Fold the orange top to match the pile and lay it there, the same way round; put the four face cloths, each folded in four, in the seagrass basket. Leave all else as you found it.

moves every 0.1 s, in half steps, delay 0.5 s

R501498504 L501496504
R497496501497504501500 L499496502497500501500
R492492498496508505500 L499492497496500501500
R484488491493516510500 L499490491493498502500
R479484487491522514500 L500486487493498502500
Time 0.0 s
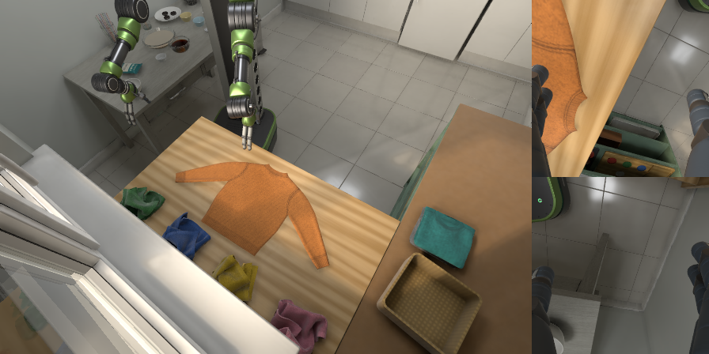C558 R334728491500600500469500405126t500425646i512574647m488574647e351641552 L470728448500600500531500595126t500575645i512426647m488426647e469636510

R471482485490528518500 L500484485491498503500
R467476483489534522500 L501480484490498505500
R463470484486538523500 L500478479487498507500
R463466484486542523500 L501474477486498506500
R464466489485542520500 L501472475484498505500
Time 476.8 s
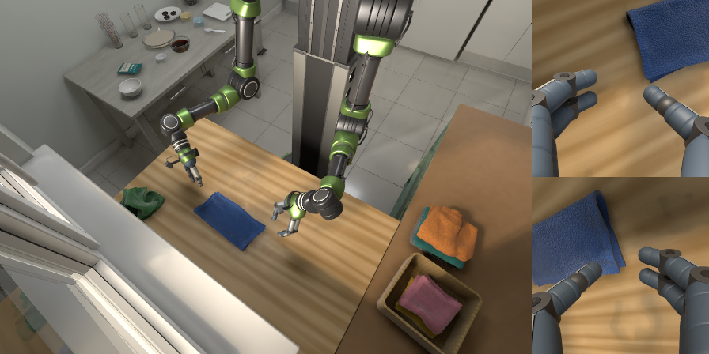C558 R415732393513593465444536575035t500473646i512525647m488525647e464688482 L496729342449583477456498590044t500531645i512470647m488470646e564689420

R507514483511490506500 L525482472514486494500
R508514482511490506500 L527482473514486494500
R509518484509490505500 L527482473514488494500
R507516483509490505500 L527482473514488494500
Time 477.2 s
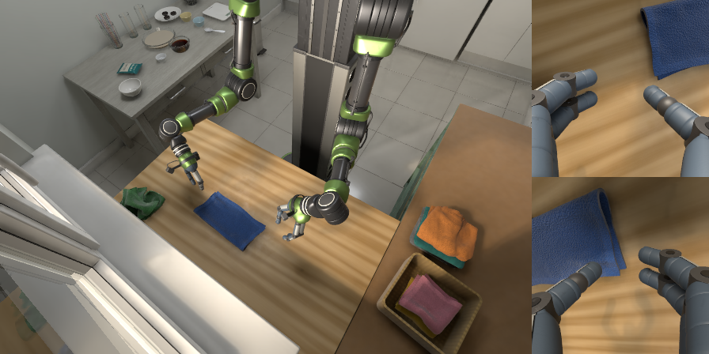C558 R416734390512595472439529574035t500473646i512525647m488525647e462687478 L500726337453586480450493586044t500531645i512470647m488470646e563688416

R509518484511490504500 L527482473516488495500
R507518483511490506500 L527480473516488495500
R507520483511490506500 L525482472514488494500
R507524483509492505500 L525480472514488494500
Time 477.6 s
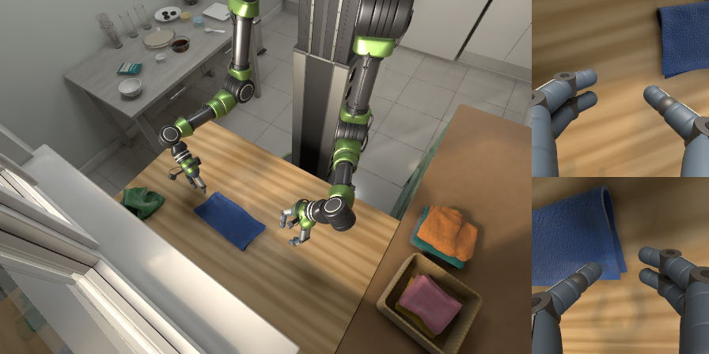C558 R417736387511597479434523571035t500473646i512525647m488525647e460686475 L505724333458589484443487581044t500531645i512470647m488470646e562687411

R507526485507492504500 L525482474514488494500
R509532486508494502500 L527482475514488494500
R506536487508494502500 L524482476513488493500
R506534487506496502500 L521484479513488493500
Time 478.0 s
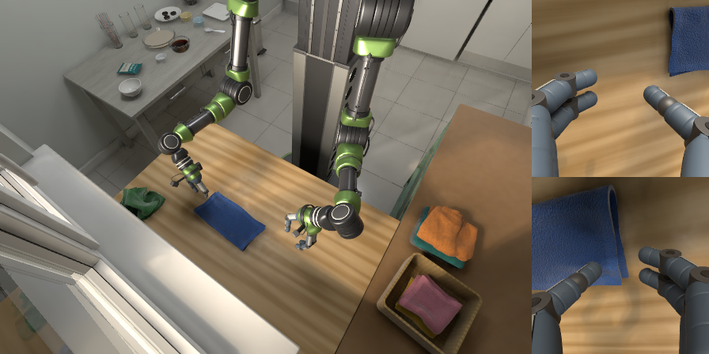C558 R418740384510599486429517569035t500473646i512525647m488525647e458685470 L509721328461592490437482575044t500531645i512470647m488470646e561686405

R505532491503496503500 L519486481510490495500
R504526493503496503500 L516490484509492497500
R504520495 L512494489507494498500
L506494494
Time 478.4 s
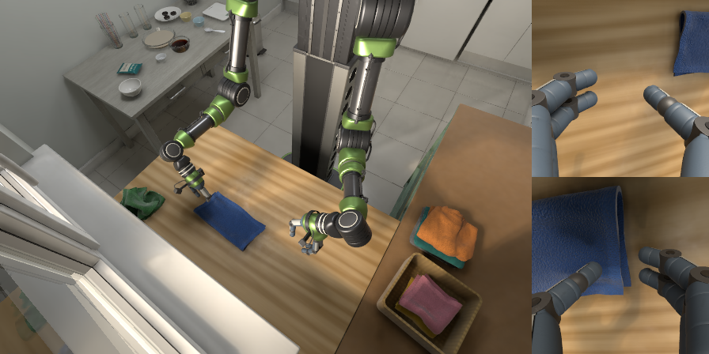C558 R419745382508599491426512566035t500473646i512525647m488525647e456684467 L513718323465594495431478569044t500531645i512470647m488470646e561684399

R502506501
hold
hold
hold
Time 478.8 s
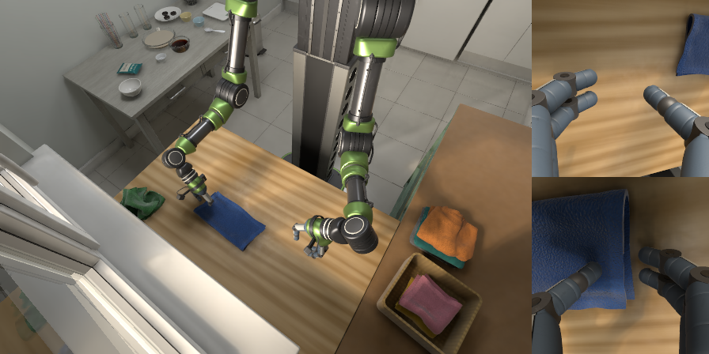C558 R420750380507600494424509565035t500473646i512525647m488525647e455682463 L516716320468595499427476564044t500531645i512470647m488470646e561682394

hold
hold
hold
R501502503
R501504503
